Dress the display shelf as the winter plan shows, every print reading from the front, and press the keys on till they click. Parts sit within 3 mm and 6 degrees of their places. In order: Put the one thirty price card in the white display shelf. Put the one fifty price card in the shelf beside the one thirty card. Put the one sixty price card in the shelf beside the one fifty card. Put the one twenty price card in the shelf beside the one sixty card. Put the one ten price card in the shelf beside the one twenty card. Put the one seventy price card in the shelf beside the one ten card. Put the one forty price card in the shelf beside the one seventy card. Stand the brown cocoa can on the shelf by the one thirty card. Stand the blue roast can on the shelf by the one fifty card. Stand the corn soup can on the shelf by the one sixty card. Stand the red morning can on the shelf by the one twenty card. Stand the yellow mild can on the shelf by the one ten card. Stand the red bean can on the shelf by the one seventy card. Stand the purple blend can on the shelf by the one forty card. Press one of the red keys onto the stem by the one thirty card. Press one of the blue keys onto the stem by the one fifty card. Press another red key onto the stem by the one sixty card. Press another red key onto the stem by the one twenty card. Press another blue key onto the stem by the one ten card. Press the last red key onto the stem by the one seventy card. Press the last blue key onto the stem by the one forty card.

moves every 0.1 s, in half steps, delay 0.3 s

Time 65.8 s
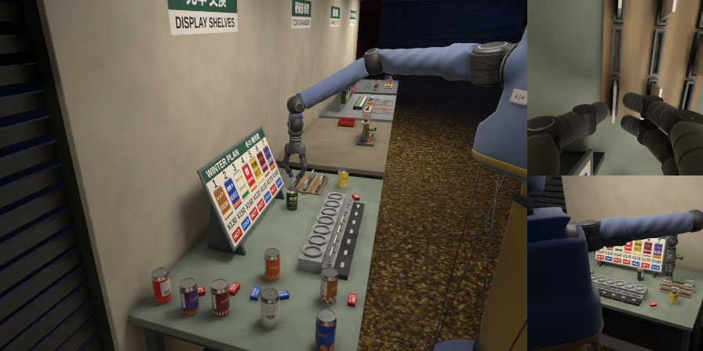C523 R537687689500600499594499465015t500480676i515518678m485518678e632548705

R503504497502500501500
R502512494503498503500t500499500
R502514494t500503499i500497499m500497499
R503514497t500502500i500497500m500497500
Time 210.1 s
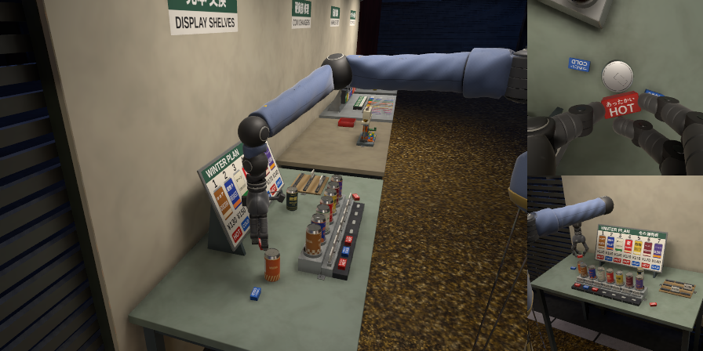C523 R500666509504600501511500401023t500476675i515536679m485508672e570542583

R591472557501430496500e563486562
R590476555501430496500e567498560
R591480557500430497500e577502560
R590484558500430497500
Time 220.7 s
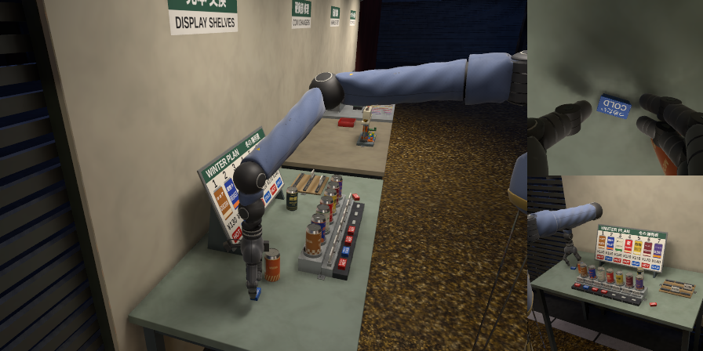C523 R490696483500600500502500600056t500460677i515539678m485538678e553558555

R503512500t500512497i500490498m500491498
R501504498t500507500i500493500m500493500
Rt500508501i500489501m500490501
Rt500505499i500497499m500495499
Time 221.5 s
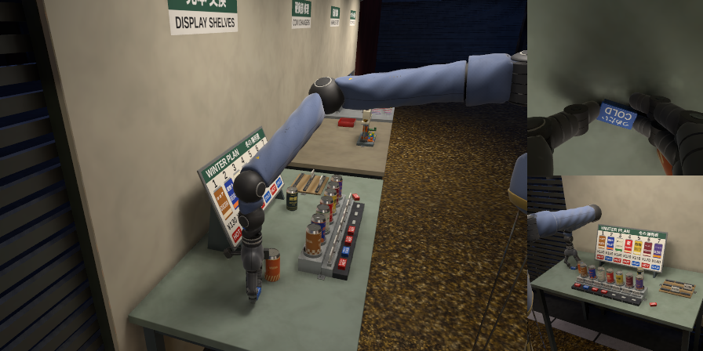C523 R490701483500600500502500600036t500470676i515525677m485533678e553561553

R503480500499504502500t500520493m500472492
R504456501499508502500m500470492
R507418504500518500500t500520492i500496499m500467490
R511390509501530498500e509454529
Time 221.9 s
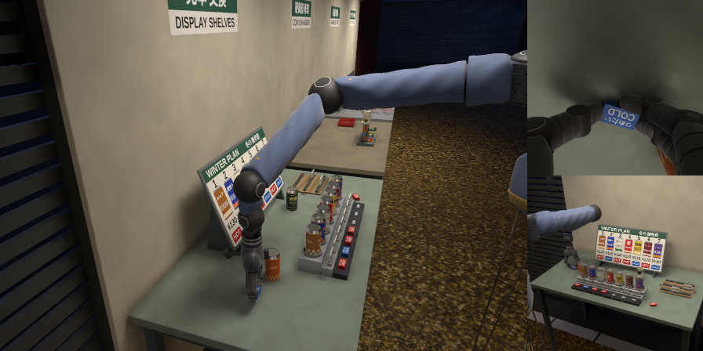C523 R490701483500600500502500600026t500476674i515512672m485536678e553560554

R520378517501540498500e513448534
R530376526501546498500
R543386539501550498500
R554402554503554497500
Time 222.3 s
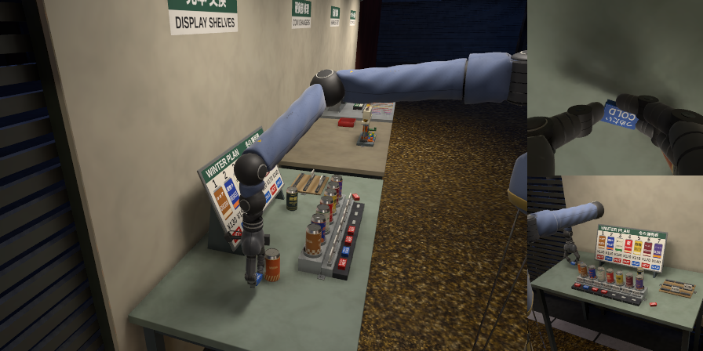C523 R491682485500600500520500598024t500476674i515510672m485536678e556550562

R566422567503558497500i500499500
R578442575500560497500
R584462580500562497500
R586480584501562496500
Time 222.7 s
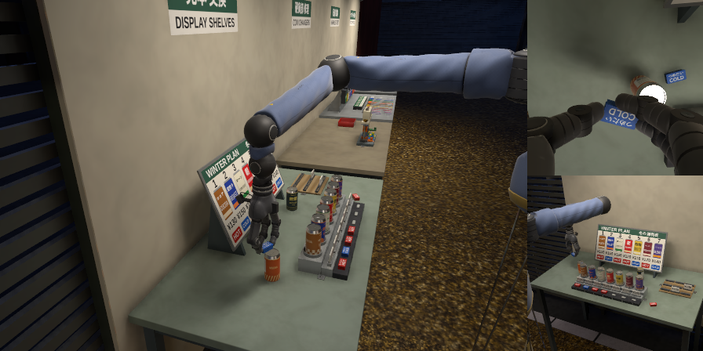C523 R501659494500600501556500583024t500476674i515509672m485536678e566543578

R586494584501564496500e576498578
R586502584501566496500e583498576
R586502581500566497500e587504574
R586502581500566497500
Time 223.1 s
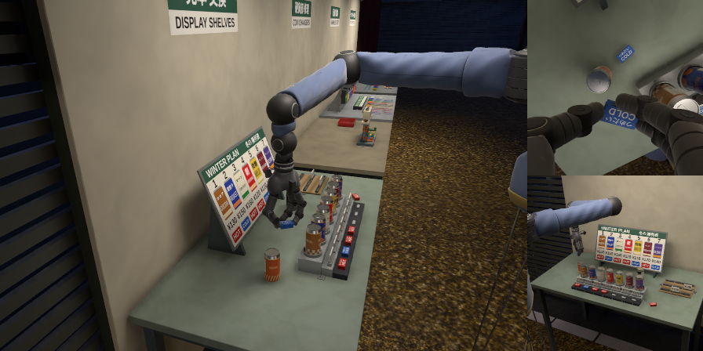C523 R519653513501600500588499548024t500476674i515510673m485536678e583542598

R585504583500566497500
R585504583500566497500
R583502581500566497500
R582502580500564497500
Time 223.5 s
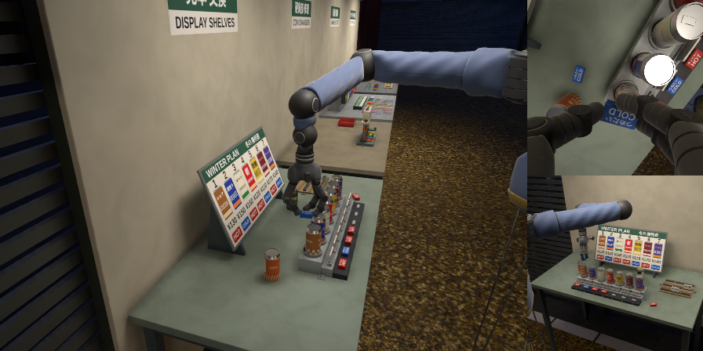C523 R537654531502600499600498499024t500476674i515510673m485536678e604543614

R583504581498564499500t500520493m500466489
R586504581498564499500e628498544
R587506582498562499500e632500539
R586510581498560499500e630502532
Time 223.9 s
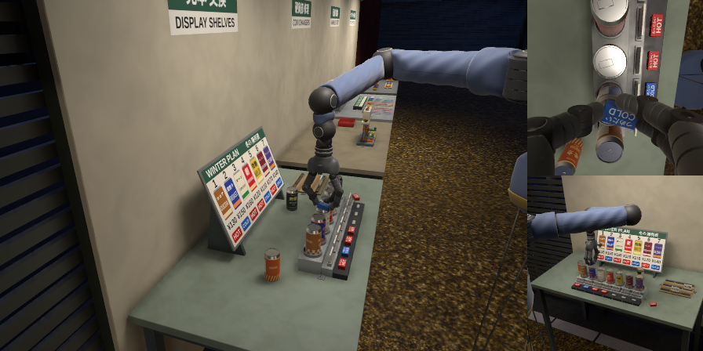C523 R555655550503600497587496450024t500476674i515510673m485536678e630542627

R583522581498558499500
R583536581498556499500
R578554575498554499500
R569572564500550500500
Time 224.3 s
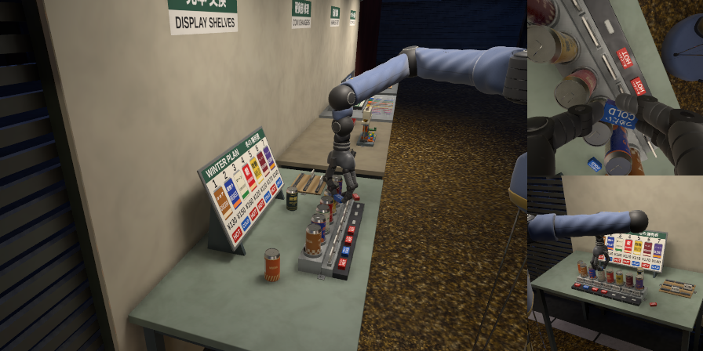C523 R574657568501600495554495416024t500476675i515509673m485536678e659542634

R552586550500544500500
R534592534499538502500
R520584520499528502500
R509568508502520501500e497532500
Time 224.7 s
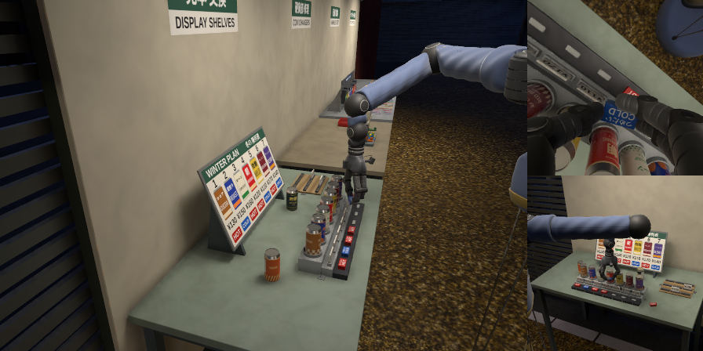C523 R590672584500600494516494401024t500476675i515509673m485536678e676539635

R504544501502512501500e497532500
R503524497499506502500e494512500
R501508498e491504498
Re497502500
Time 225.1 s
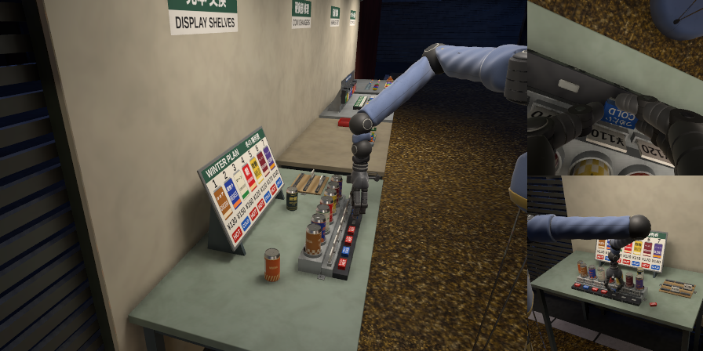C523 R594690589499600494496494400024t500476675i515509673m485536678e675543635

hold
hold
hold
hold
